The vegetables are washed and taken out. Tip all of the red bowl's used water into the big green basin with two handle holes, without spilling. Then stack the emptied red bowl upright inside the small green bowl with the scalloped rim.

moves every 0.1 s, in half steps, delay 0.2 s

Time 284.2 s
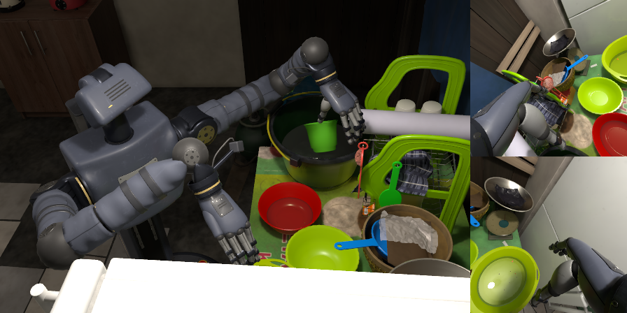C543 R482703401500600500561500421096t515488623i521606624m504606625r487607622l472604602e397679386 L549709494500600500439500579096t515512623i521394624m504394625r487393622l472396602e517716567

hold
R500498500 L500498500
R500490500e500490500 L500490500e500490500
R500480500e500480500 L500480500e500482500
R498472500e500472500 L498472500e500474500
R498466500e500466500 L498464500e500466500
R498456500e500460500 L498456500e500456500
R500448500e502454502 L500448500e500450500
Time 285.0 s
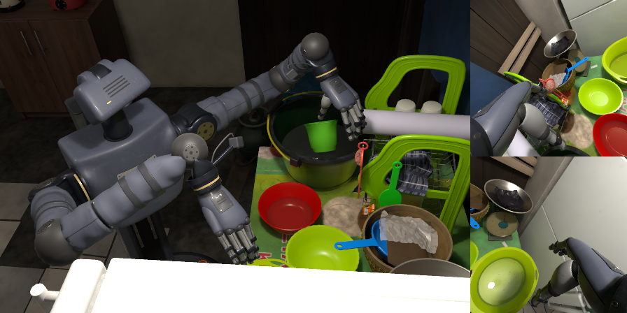C543 R482698401500600500561500421096t515488623i521606624m504606625r487607622l472604602e396673387 L549704494500600500439500579096t515512623i521394624m504394625r487393622l472396602e517710567

R500450502e502452502 L500448500e500450500
R500454502e500454502 L500452500e500452500
R500460500e500460500 L500462500e500462500
R500462498e500462500 L498462500e500464500
R500462498e498462500 L498462500e500464500
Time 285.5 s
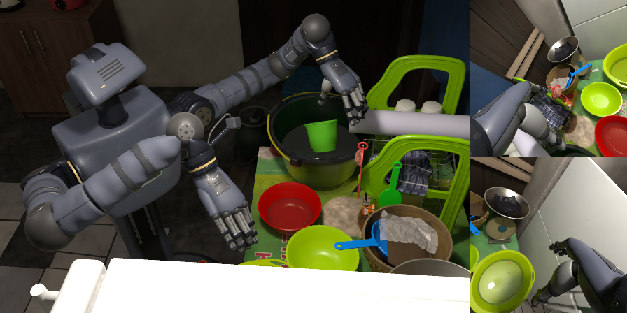C543 R482685401500600500561500421096t515488623i521606624m504606625r487607622l472604602e397661387 L550690494500600500439500579096t515512623i521394624m504394625r487393622l472396602e517697567

R498460500e500460500 L500460500e500460500
R498460500e500460498 L500460500e500462500
R498460500e500458498 L500460500e500460500
R500458500e500458500 L500458500e500458500
R500456500e500458502 L498456500e500456500
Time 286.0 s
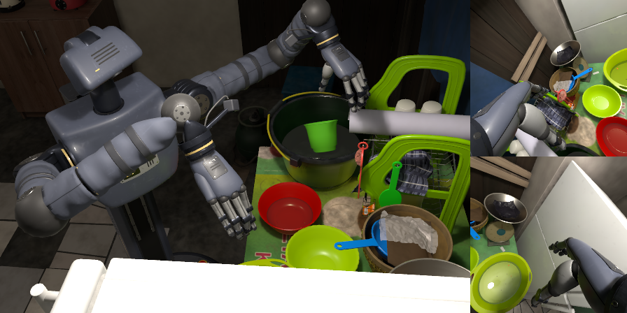C543 R482674401500600500561500421096t515488623i521606624m504606625r487607622l472604602e397650387 L549679494500600500439500579096t515512623i521394624m504394625r487393622l472396602e517686567

R500458500e500460500 L498458500e500458500
R498458500e500460500 L500458500e500460500
R500462500e500460500 L500462500e500462500
R500462500e500460500 L500460500e500462500
R500460500e500460500 L500460500e500460500
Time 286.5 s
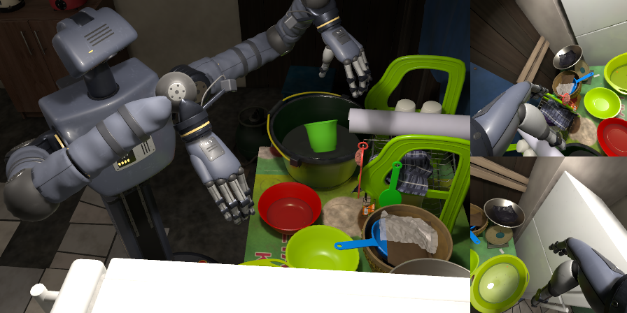C543 R482662401500600500561500421096t515488623i521606624m504606625r487607622l472604602e397638387 L550668494500600500439500579096t515512623i521394624m504394625r487393622l472396602e517674567

R498460500e500460500 L498460500e500460500
R498462500e500462500 L498462500e500464500
R498462500e500462500 L500462500e500462500
R500462500e500462500 L500462500e500462500
R500462500e500462500 L500462500e500462500
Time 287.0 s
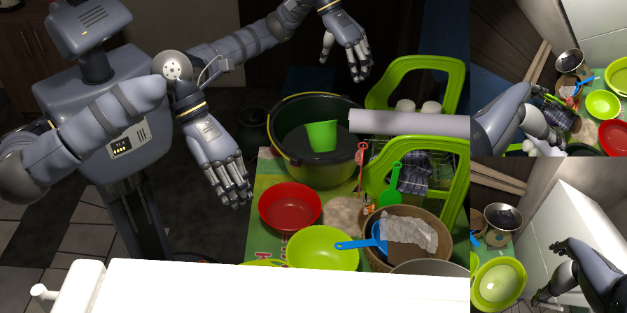C543 R481651401500600500561500421096t515488623i521606624m504606625r487607622l472604602e396627387 L549657494500600500439500579096t515512623i521394624m504394625r487393622l472396602e517663567

R500462500e500462500 L500462500e500462500
R500464500e500464498 L498464500e500464500
R500470500e501464496 L498470500e500472500
R498480502e499472496 L500480500e500480500
R498490500 L500488500
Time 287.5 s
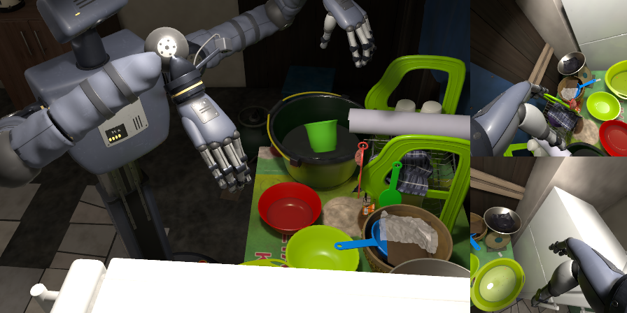C543 R482641401500600500561500421096t515488623i521606624m504606625r487607622l472604602e397617387 L549647494500600500439500579096t515512623i521394624m504394625r487393622l472396602e517654567

hold
hold
hold
hold
L492512501500500502500t500497501i500503501m500503500r500503500l500502501
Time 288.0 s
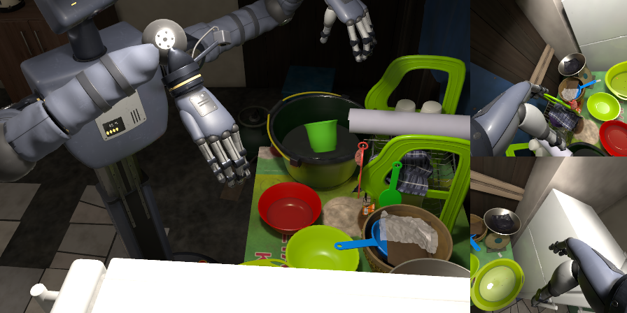C543 R482639400500600500561500421096t515488623i521606624m504606625r487607622l472604602e396616386 L550645494500600500439500579096t515512623i521394624m504394625r487393622l472396602e517652567

L482528499499500504500t500489501i500511501m500512500r500512500l500509504
L469554493501502508500t500488501i500511501m500512500r500512500
L459576489500502512500t500488500i500511500m500512500r500512500
L454590486499502516500t500489500i500511500m500512500r500512500l501507503
L452592484499502516500t500488500i500511500m500512500r500512500l501514503
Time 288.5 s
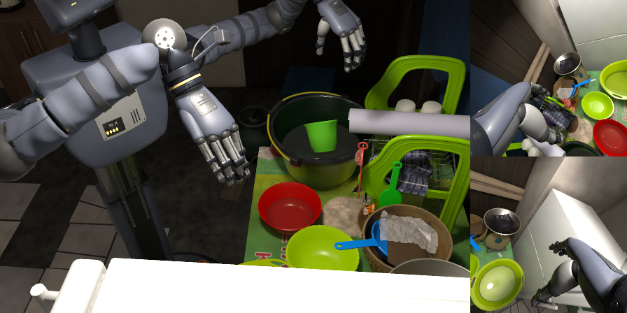C543 R481639401500600500561500421096t515488623i521606624m504606625r487607622l472604602e396615386 L543656493494600500439496580077t515499624i521407626m504407625r488406622l472404606e516663566

L452594482499502516500t500487500i500511500m500512500r500512500l500519502e478574500
L453596480499502516500t500489500i500511500m500512500r500512500
L455596480499502516500t500490500i500512500m500512500r500512500l500506500
L455598478499502516500t500491500i500506500m500505500r500505500l500505500
L457598477498502514500t500497500i500505500m500504500r500504500
